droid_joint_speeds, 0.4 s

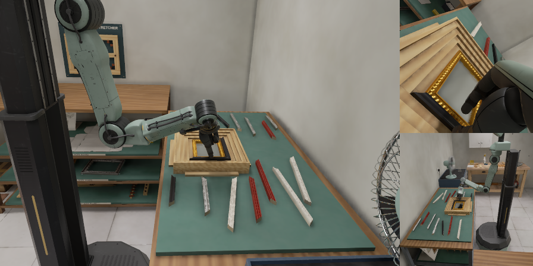R joints 10 6 108 43 -103 -92, 517 67 77, 25 6 -97, -3 100 5, 11, tips 20 34 149, 21 77 150, 8 52 85, -13 49 78. Torso joints 721. Base. Camera 404 -972 614, 6 91 -40, 100 -5 4

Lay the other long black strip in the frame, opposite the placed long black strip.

[-0.40, 0.05, 0.13, -0.21, 0.22, 0.73, 0.90, 0.000, 0.000, 0.000, 0.000, 0.000, 0.000, 0.001, 0.000, 0.006, 0.000, 0.000, 0.000, 0.000, 0.000, 0.000, 0.000]
